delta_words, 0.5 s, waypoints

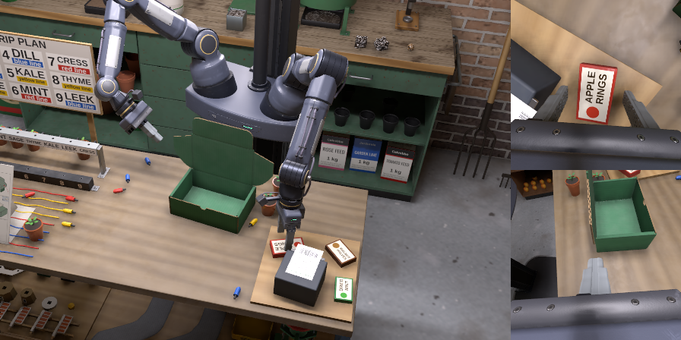R -274 1172 1521, 71 65 -26, -35 0 -94, 0. L 132 1282 1199, -6 98 -17, -19 15 97, 78. Base. Camera 2160, 2 65 76, 100 -4 0

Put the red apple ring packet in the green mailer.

R away 1 cw 1 L left 2 down 30 near 3 tipaway 0 close 40 B500500500
